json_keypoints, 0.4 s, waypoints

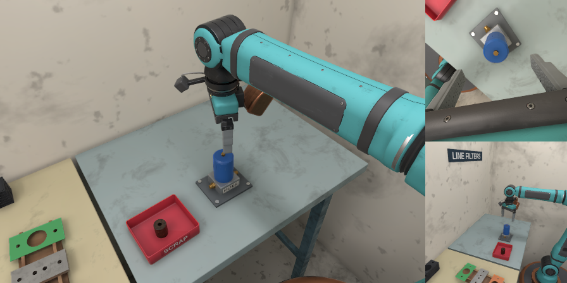R 468 -27 194, 0 0 -100, 83 -56 0, 100. Camera 65 360 674, 56 -49 -67, -68 -73 -3
{"arm": {"points": [467.8, -26.5, 313.6, 417.9, 6.7, 193.5, 517.2, -60.7, 193.6]}}

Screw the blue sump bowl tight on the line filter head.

{"arm": {"points": [467.9, -26.8, 316.6, 418.1, 6.7, 196.6, 517.2, -60.9, 196.6]}}
